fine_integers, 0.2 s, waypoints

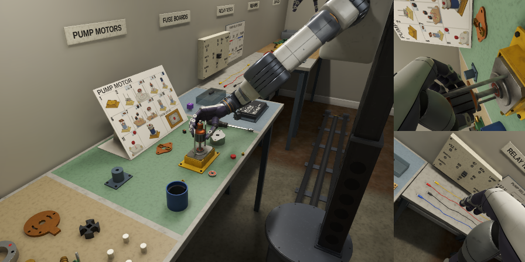R 306 -469 494, 0 0 -100, 100 0 0, 96, tips 15 -12 123, 21 106 124, 4 106 125, -13 107 122, -28 104 102. L 438 441 112, -9 86 -50, -99 -11 0, 38, tips 15 -21 124, 22 -74 126, 4 -74 125, -12 -68 122, -27 -69 109. Camera 5 1210 608, 44 -76 -48, -86 -51 0
30577,-46888,49409,22211,22215,-5,9600,1492,-1203,12306,2112,10564,12424,394,10632,12533,-1256,10668,12163,-2813,10436,10223,43764,44084,11242,-16859,15124,9708,3847,1519,-2050,12428,2206,-7408,12551,450,-7386,12540,-1236,-6821,12192,-2738,-6915,10913

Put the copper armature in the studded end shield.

30505,-46960,49403,22220,22205,5,9600,1492,-1200,12307,2113,10562,12425,393,10631,12533,-1256,10666,12164,-2813,10435,10223,43781,43978,10771,-16852,15106,9708,2350,1793,-6548,10428,2045,-4713,11747,444,-5836,12021,-1167,-6137,12006,-2730,-6900,10911
